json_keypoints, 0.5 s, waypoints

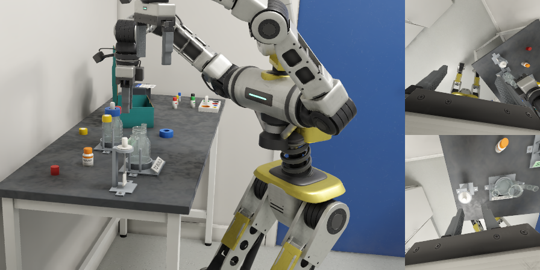R 419 -198 237, 0 0 -100, -57 -82 1, 40. L 468 34 415, 0 0 -100, 0 -100 0, 110. Base. Camera 1062 1106 592, -55 -79 -28, -83 56 5
{"right": {"points": [419.6, -197.4, 357.1, 436.1, -173.3, 237.0, 402.0, -222.6, 237.3]}, "left": {"points": [467.4, 34.1, 535.2, 467.5, -30.9, 415.2, 467.5, 99.1, 415.3]}, "base": [0.0, 0.0, 0.000]}

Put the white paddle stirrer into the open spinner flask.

{"right": {"points": [435.4, -174.9, 301.5, 454.7, -152.0, 181.5, 415.8, -197.7, 181.5]}, "left": {"points": [467.4, 34.3, 535.3, 467.5, -30.7, 415.3, 467.4, 99.3, 415.3]}}
